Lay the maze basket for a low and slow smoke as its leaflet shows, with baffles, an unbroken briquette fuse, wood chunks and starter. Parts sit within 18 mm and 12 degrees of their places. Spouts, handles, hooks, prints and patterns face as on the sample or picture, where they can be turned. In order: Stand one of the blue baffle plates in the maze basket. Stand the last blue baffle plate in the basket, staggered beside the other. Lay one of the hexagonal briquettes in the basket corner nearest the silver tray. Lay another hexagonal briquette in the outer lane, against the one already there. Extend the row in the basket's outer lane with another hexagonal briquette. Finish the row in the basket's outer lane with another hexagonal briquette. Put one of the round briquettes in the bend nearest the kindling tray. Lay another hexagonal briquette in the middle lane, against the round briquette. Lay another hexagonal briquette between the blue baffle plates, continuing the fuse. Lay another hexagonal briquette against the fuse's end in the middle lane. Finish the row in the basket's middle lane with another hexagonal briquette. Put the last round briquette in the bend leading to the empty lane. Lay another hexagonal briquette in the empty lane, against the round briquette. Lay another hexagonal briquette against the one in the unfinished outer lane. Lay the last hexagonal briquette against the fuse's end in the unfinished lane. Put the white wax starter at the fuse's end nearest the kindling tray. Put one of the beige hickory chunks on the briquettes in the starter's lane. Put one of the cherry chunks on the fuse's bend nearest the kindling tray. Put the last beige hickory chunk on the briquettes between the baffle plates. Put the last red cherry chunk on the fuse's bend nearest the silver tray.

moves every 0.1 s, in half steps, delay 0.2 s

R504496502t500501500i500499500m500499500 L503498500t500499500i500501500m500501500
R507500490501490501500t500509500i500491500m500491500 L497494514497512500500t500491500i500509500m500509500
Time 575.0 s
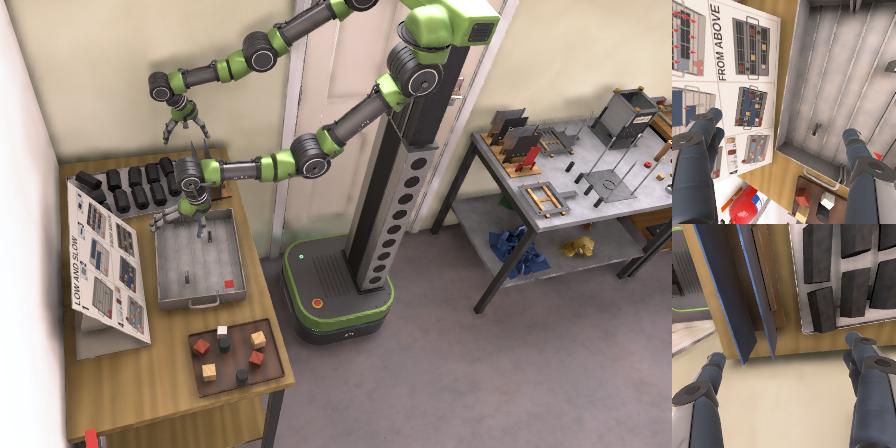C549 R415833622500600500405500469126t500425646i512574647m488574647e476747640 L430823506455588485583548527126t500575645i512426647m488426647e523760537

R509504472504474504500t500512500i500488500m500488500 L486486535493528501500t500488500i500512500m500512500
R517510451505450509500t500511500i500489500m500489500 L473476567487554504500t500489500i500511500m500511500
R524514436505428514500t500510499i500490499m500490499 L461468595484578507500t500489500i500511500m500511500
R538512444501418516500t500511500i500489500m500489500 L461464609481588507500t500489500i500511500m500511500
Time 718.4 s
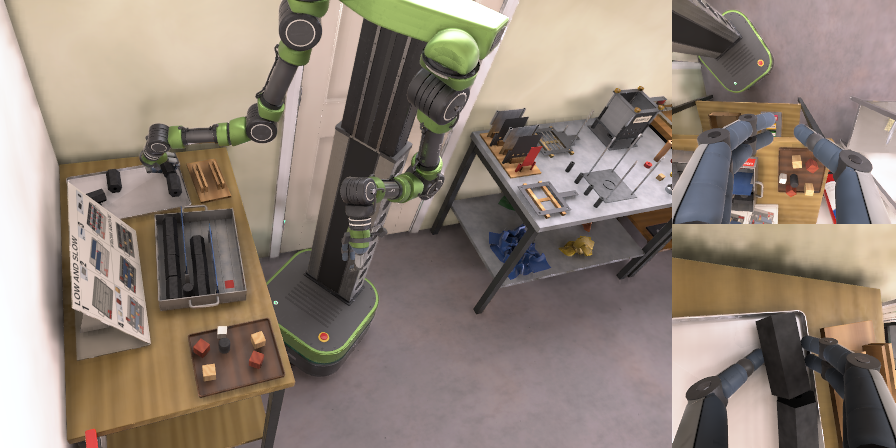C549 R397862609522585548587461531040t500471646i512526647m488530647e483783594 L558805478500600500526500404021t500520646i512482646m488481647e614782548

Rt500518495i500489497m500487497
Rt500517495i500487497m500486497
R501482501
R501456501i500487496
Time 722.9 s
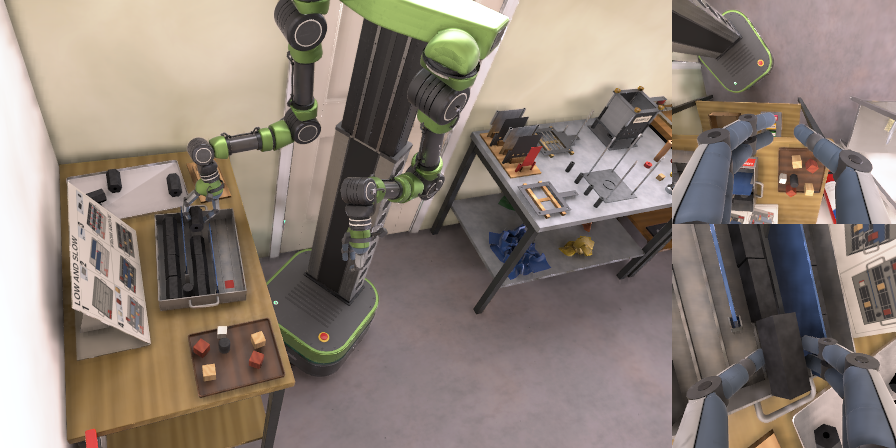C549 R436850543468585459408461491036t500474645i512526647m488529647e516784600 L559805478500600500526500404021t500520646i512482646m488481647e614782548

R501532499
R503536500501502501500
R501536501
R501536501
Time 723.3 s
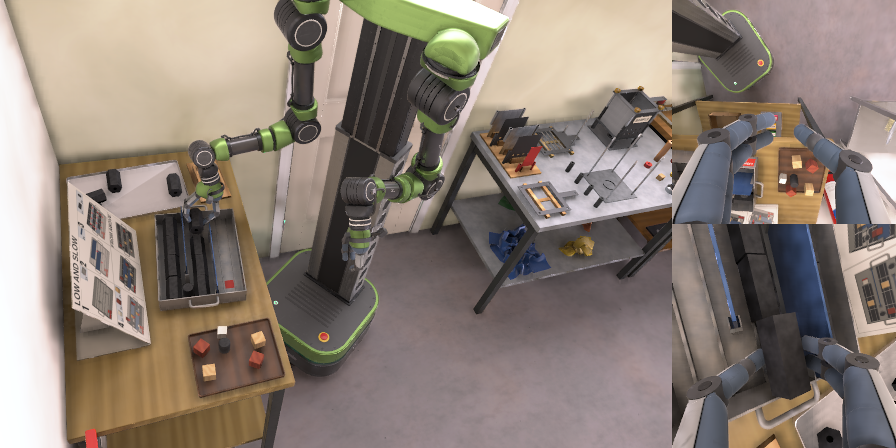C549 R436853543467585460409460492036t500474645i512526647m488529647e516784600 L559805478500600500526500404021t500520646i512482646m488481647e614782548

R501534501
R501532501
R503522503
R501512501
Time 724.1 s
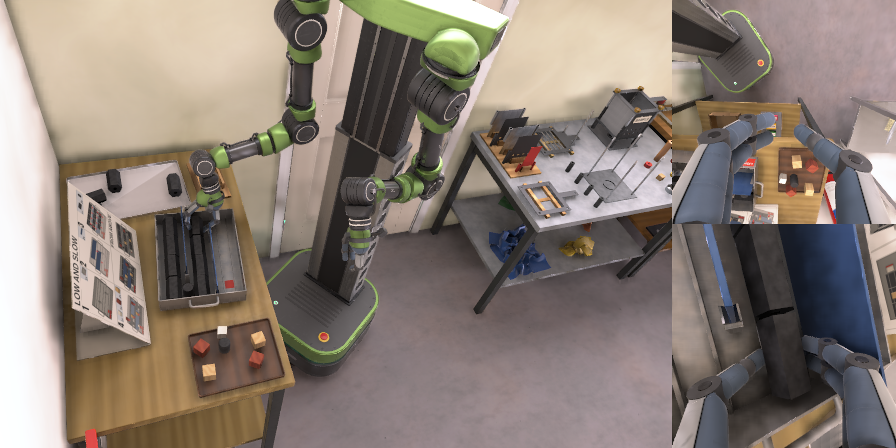C549 R436862543466585461409460492036t500474645i512526647m488529647e514785600 L559805478500600500526500404021t500520646i512482646m488481647e614782548

Rt500504499i500496499m500496499
Rt500499500i500501500m500501500
Rt500498500i500502500m500502500
Rt500497500i500504500m500504500
hold
Rt500498500m500502500
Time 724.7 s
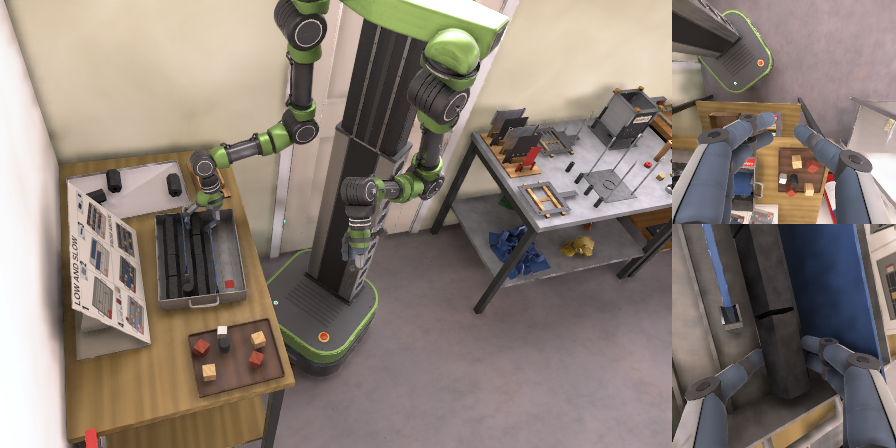C549 R436862543466585460409460492040t500472645i512527647m488530647e514785600 L559805478500600500526500404021t500520646i512482646m488481647e614782548

hold
R503496503t500499500i500502500m500499500
R510480510t500499500
R517458517i500501500
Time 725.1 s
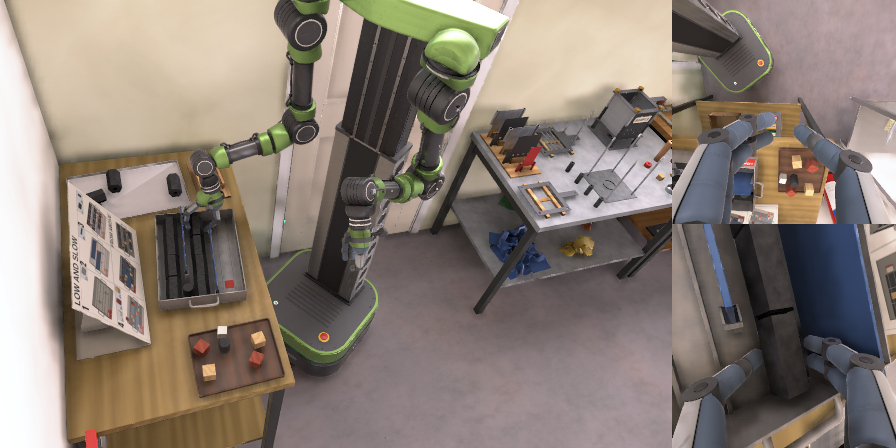C549 R436862543466585460409460492045t500469645i512530647m488533647e514785600 L559805478500600500526500404021t500520646i512482646m488481647e614782548

R518430519t500499500m500499500
R514408512
R516396485501500499500
R520394454504500496500
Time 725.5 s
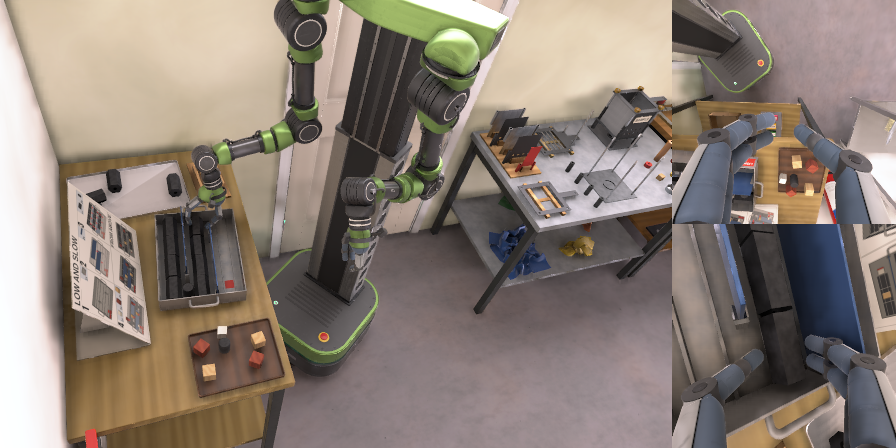C549 R438856545466585461409460492046t500468645i512531647m488532647e518784601 L558805478500600500526500404021t500520646i512482646m488481647e614782548

R530410413506502492500
R538428381509504489500
R544442361509504486500
R547448353510504485500
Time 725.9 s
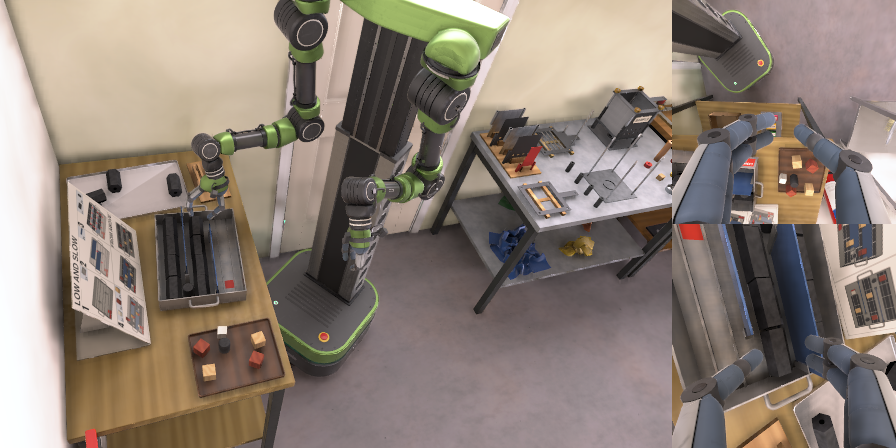C549 R440842541467586462408461492046t500468645i512531647m488532647e518784602 L559805479500600500526500404021t500520646i512482646m488481647e614782548

R550450350510506485500
R550450347509506483500
R552450348509506483500
R552450348509506483500
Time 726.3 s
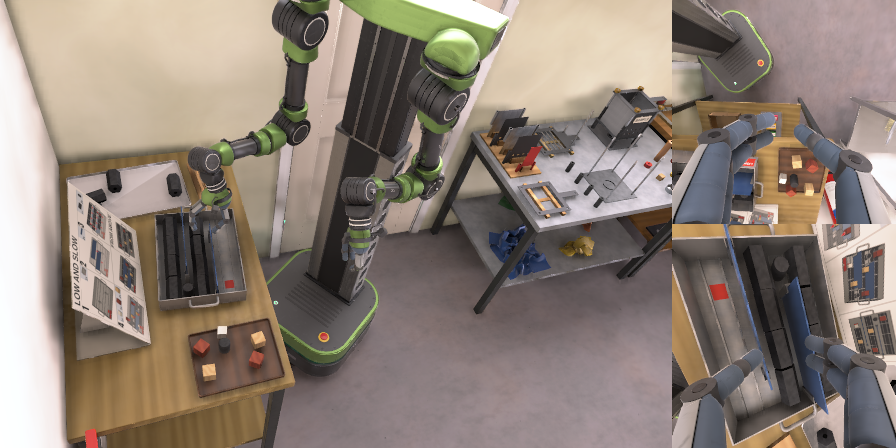C549 R448831516473591469405469493046t500468645i512531647m488532647e505785595 L558805478500600500526500404021t500520646i512482646m488481647e614782548

R550450350509506483500
R550450350509506483500
R550448350508506482500
R550448350508506482500
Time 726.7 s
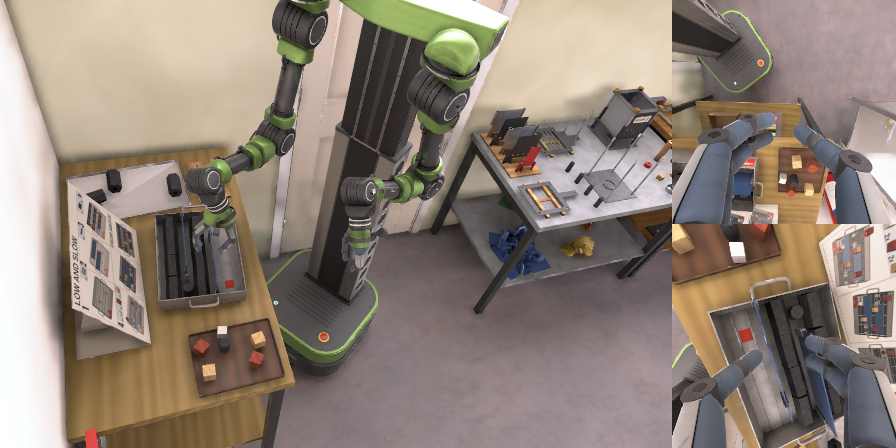C549 R457824491480595475403478495046t500468645i512531647m488532647e494783577 L559805478500600500526500404021t500520646i512482646m488481647e614782548

R549448351508506482500
R549448351506506483500
R547450355506506483500
R547452364506508483500
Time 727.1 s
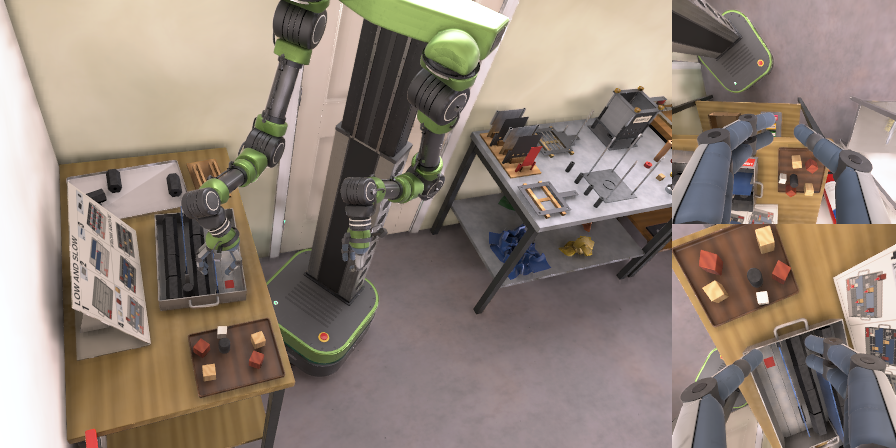C549 R465816467489598481401488498046t500468645i512531647m488532647e487775555 L559805478500600500526500404021t500520646i512482646m488481647e614782548

R540458388505506487500
R530468416503506489500
R517480451
R508488479
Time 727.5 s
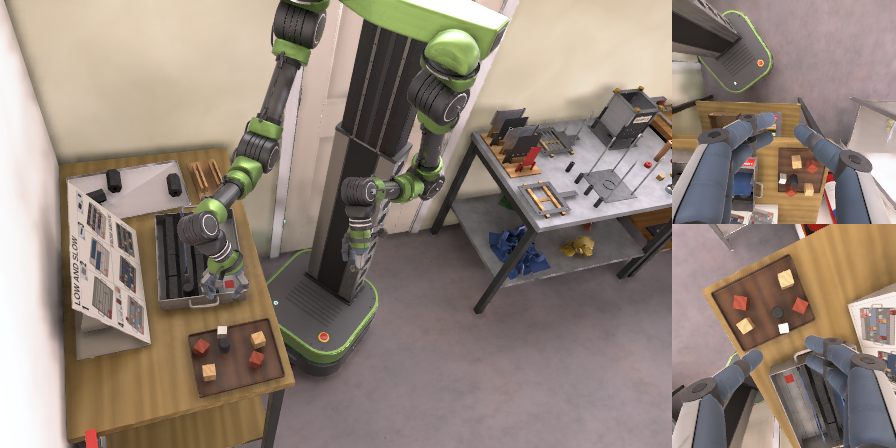C549 R472808444497599486400497501046t500468645i512531647m488532647e484760534 L559805478500600500526500404021t500520646i512482646m488481647e614782548

R502494496
hold
hold
hold
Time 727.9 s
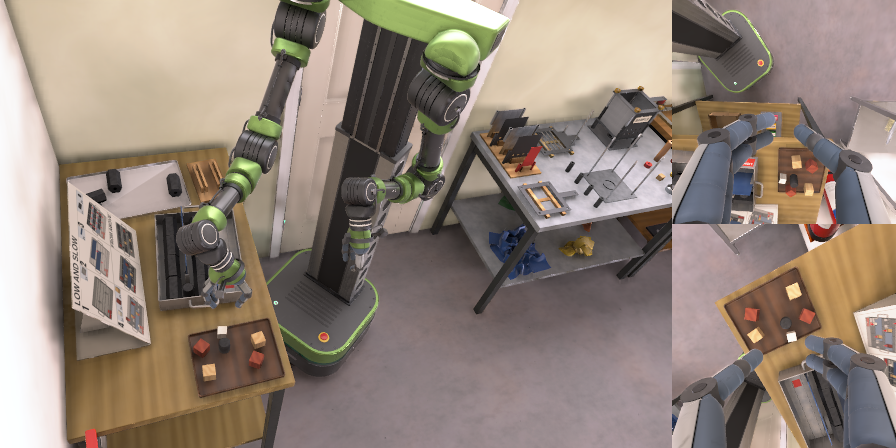C549 R475806438500599486400500503046t500468645i512531647m488532647e484754528 L559805478500600500526500404021t500520646i512482646m488481647e614782548

hold
hold
R498498504
hold
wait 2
